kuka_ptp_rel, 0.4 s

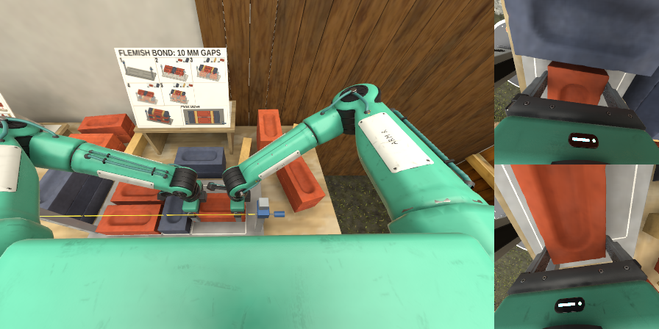R joints 84 7 -121 113 -110 64 23, 363 30 85, 0 0 -100, 100 -1 0, 103. L joints 83 44 -125 129 58 -64 4, 364 190 84, 0 0 -100, 100 -1 0, 102. Torso joints 657. Base. Head -1 56. Camera 128 2 735, 56 -1 -83, -1 -100 0

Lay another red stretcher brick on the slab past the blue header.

R: PTP_REL {A1 -0.45, A2 -0.29, A3 -0.26, A4 -0.76, A5 -0.28, A6 -0.12, A7 -0.36}
R: GRIP(110.0)
L: PTP_REL {A1 -0.38, A2 0.06, A3 -0.15, A4 -0.43, A5 -0.51, A6 0.37, A7 -0.16}
L: GRIP(110.0)
